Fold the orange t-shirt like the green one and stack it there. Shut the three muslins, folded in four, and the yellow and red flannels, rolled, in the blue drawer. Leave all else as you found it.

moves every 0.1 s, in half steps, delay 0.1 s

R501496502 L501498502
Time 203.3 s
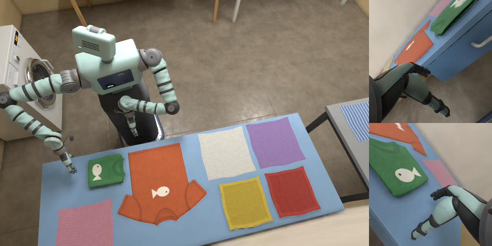C565 R339822332500600500538500407080t513490603i518589604m503590605e279740391 L419836394500600500462500593081t513510603i518411604m503410605e484790410

E510495
E535484
E568468
R501496504 E597454
E612447
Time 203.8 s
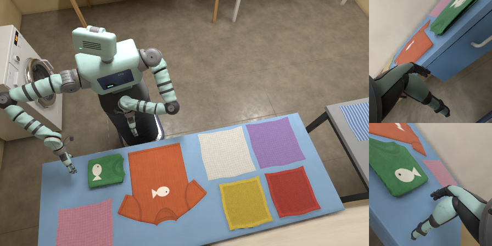C565 R339822332500600500538500407080t513490603i518589604m503590605e279740391 L419836394500600500462500593081t513510603i518411604m503410605e484790410

E609449
E587460
E553475
hold
hold
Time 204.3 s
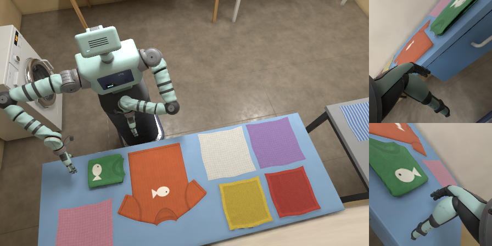C565 R339822332500600500538500407080t513490603i518589604m503590605e279740391 L419836394500600500462500593081t513510603i518411604m503410605e484790410

hold
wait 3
E503500
E520500
E550500
E585500
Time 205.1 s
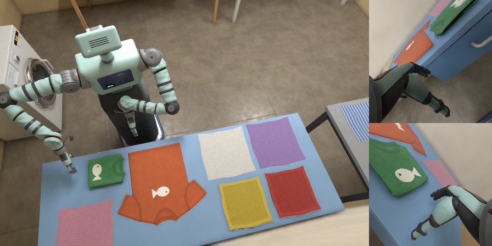C565 R339822332500600500538500407080t513490603i518589604m503590605e279740391 L419836394500600500462500593081t513510603i518411604m503410605e484790410

E611500
E623500
E617500
E595500
E560500
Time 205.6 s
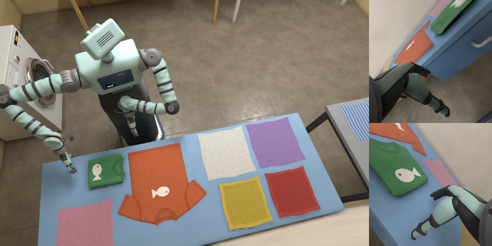C565 R339822332500600500538500407080t513490603i518589604m503590605e279740391 L419836394500600500462500593081t513510603i518411604m503410605e484790410

hold
hold
hold
hold
hold
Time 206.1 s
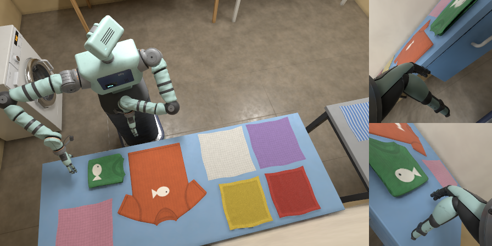C565 R339822332500600500538500407080t513490603i518589604m503590605e279740391 L419836394500600500462500593081t513510603i518411604m503410605e484790410

hold
E499501
E485502
E458505
E424508
E394511
E373514
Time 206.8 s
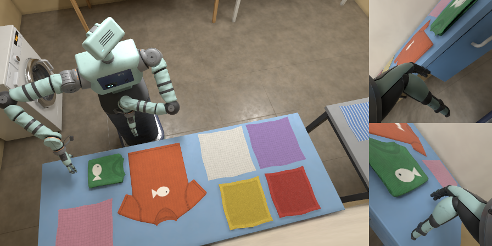C565 R339822332500600500538500407080t513490603i518589604m503590605e279740391 L419836394500600500462500593081t513510603i518411604m503410605e484790410

E366515
E373514
E394511
E427508
hold
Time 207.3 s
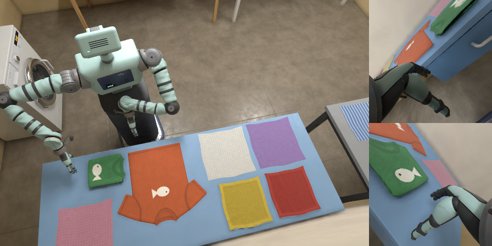C565 R339822332500600500538500407080t513490603i518589604m503590605e279740391 L419836394500600500462500593081t513510603i518411604m503410605e484790410

hold
hold
hold
hold
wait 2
R503492495500498502500t500501500i500499500m500499500 L502488502t500499500i500501500m500501500
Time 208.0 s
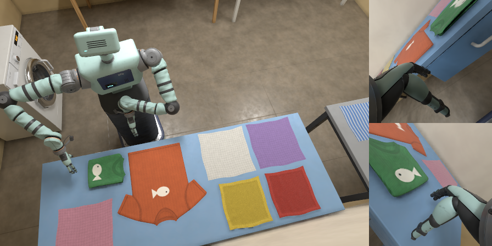C565 R339822332500600500538500407080t513490603i518589604m503590605e279740391 L419836394500600500462500593081t513510603i518411604m503410605e484790410

R508488483497496503500t500502501i500498501m500497500 L502476502500498500500t500498501i500502501m500503500
R514484472497494503500t500508502i500495501 L502466500500496500500t500492502i500505501
R518478463497490505500t500504501i500496501 L500458498500496500500t500496501i500504501
R524474454496486507500t500504501 L501452496500494500500t500496501
R532472447496484507500t500509501i500495501m500497500 L503446495500490500500t500491501i500505501m500503500
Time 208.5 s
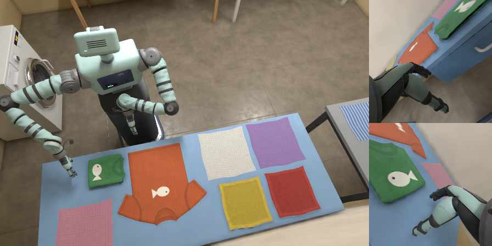C565 R343818323495600498545500411078t513495605i518584605m503587605e281746387 L419827394500600500459500591078t513505605i518416605m503413605e483781405

R536474446494482509500t500502500i500497500m500495500 L504452493500488500500t500498500i500503500m500505500
R540478447492480509500t500503500i500496500m500495500 L502462490500488500500t500497500i500504500m500505500
R542480448492478509500t500500499m500495500 L501470488500488500500t500500499i500502499m500505500
R546482448492478509500t500503500m500499500 L499476485500486500500t500497500i500501500m500502500
R549484451490476508500t500515501i500492501m500495500 L494480482500484500500t500485500i500509501m500505500
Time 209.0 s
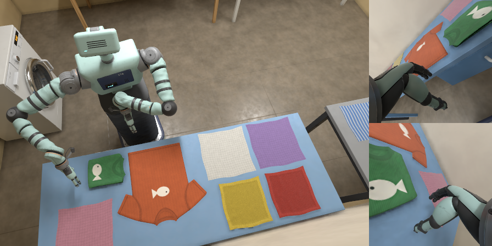C565 R354813307488599491562500421067t513500605i518579606m503581605e289757376 L419817390500600500448500586067t513500605i518421605m504419605e480772399

R551486454491474506500t500502500i500497500 L490480478500482500500t500498500i500504500
R552486458491474506500t500501499m500495500 L489482475500480500500t500498499m500505500
R556486459490474508500t500497499i500500499m500495500 L485484472498480500500t500500499i500500499m500505500
R559488463488474508500t500501499i500498499m500495500 L484486470498480500500i500503499m500505500
R560490466488474508500t500504500m500495500 L482488470500480500500t500496500i500502500m500502500
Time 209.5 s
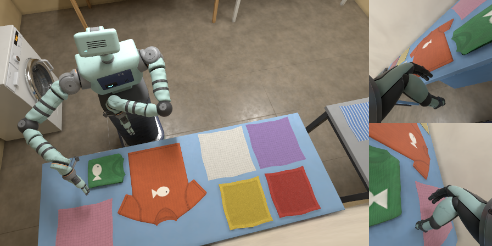C565 R368810294485597479579499439057t513505605i518575605m504574605e302765365 L415813382500600500433500574054t513493604i518427605m504426605e473766395

R560492468488474508500t500504500i500495500m500495500 L480490467500478500500t500485499i500510500m500505500
R562492470491472506500t500504500i500497500m500498500 L480492467500478502500t500496500i500505500
R554492477491476504500t501515499i500490500m500495500 L482494470498482502500m500505500
R545494483491480504500t500503500i500496500 L487496475498484500500t500498500i500503500
R533494489493484503500t500506500i500495500 L489496483500488500500t500502500i500500501m500502500
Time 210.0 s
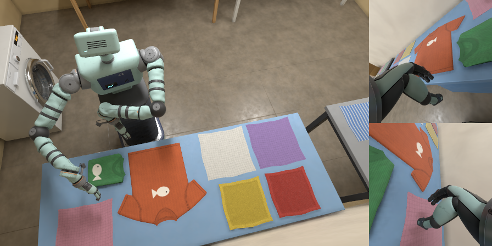C565 R383810285486593467591500460038t513516604i518566605m504568605e315768358 L410812373500600500420500560041t513487604i518433605m504432605e465763393

R524496493496490501500t499496500i500501500m500499500 L492496490500492502500i500500501
R515496499 L497496495i500499500m500501500
R503496503498498502500i500501500
L502496502498500500500
R500496502500500500500
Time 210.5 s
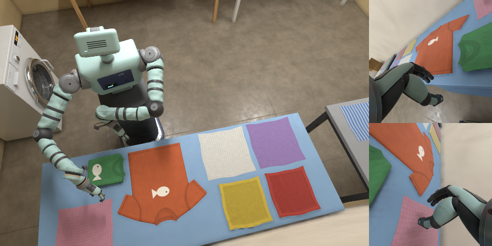C565 R387809284486593465594500465042t512512604i518567605m504567605e318769357 L409812371500600500418500557042t513488604i518434605m504433605e463763393

hold
hold
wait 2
R501494504 L501496504
R501494506
L501496504
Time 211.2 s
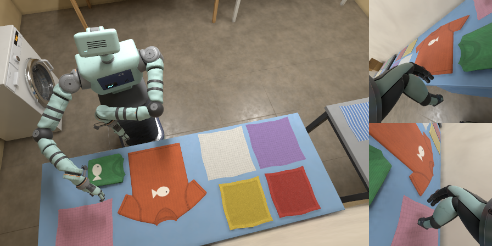C565 R387809284487593465593500464042t512512604i518567605m504567605e318769357 L409812371500600500418500557042t513488604i518433605m504433605e463763393

hold
L502496502
hold
B501500502
B506502512
R502496502 B514506527
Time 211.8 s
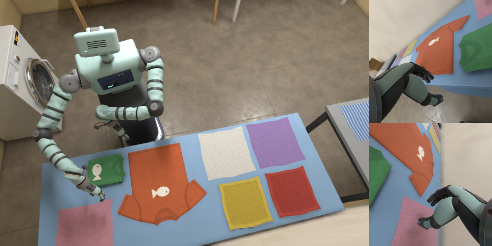C565 R389809284487593464594500466042t512512604i518567605m504567605e320769355 L411811371500600500417500556042t513488604i518433605m504433605e465763393

B522510542
B529512553
B534514563
B536516568
B536516569
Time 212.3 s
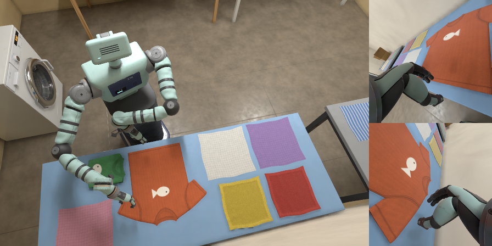C565 R441810274495593463599500486042t512512604i518567605m504567605e357769330 L443812363500600500407500538042t513488604i518433605m504433605e491763398

B535515567
B532514560
B527512550
B520509538
B512505523
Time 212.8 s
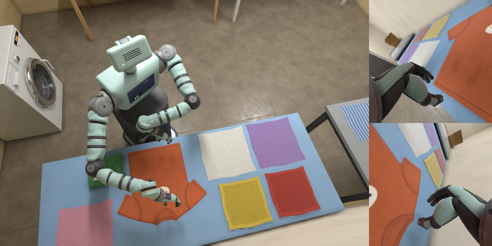C565 R492809276502593463600500507042t512512604i518567605m504567605e398769313 L476812364499600500402500517042t513488604i518433605m504433605e515763407

R494492505
hold
hold
hold
hold
